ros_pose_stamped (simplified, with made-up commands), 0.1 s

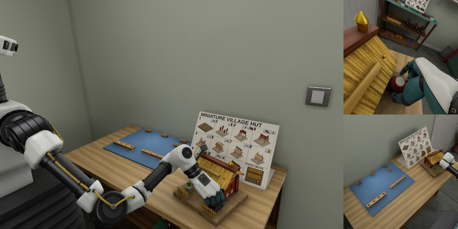R 432 -607 62, 24 -6 -97, -22 -98 1, 34, tips 15 13 124, 15 80 125, 6 43 74, -10 41 66, -22 39 59. Base. Camera -195 -898 665, 75 57 -33, 59 -81 -5
pose: {position: {x: 0.4318, y: -0.6074, z: 0.0620}, orientation: {x: 0.986, y: -0.107, z: 0.123, w: 0.018}}
gripper: {position: 0.0337}
thumb: {thumb_x: 0.0155, thumb_y: 0.0130, thumb_z: 0.1243}
index: {index_x: 0.0155, index_y: 0.0799, index_z: 0.1253}
middle: {middle_x: 0.0065, middle_y: 0.0434, middle_z: 0.0738}
ring: {ring_x: -0.0096, ring_y: 0.0406, ring_z: 0.0661}
little: {little_x: -0.0218, little_y: 0.0394, little_z: 0.0588}
base: {forward: 0.0000, left: 0.0000, turn_left: 0.000}

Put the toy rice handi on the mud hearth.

pose: {position: {x: 0.4318, y: -0.6078, z: 0.0680}, orientation: {x: 0.986, y: -0.107, z: 0.123, w: 0.018}}
thumb: {thumb_x: 0.0156, thumb_y: 0.0126, thumb_z: 0.1243}
index: {index_x: 0.0155, index_y: 0.0803, index_z: 0.1253}
middle: {middle_x: 0.0065, middle_y: 0.0437, middle_z: 0.0731}
ring: {ring_x: -0.0096, ring_y: 0.0407, ring_z: 0.0664}
little: {little_x: -0.0208, little_y: 0.0395, little_z: 0.0598}
base: {forward: 0.0000, left: 0.0001, turn_left: 0.000}
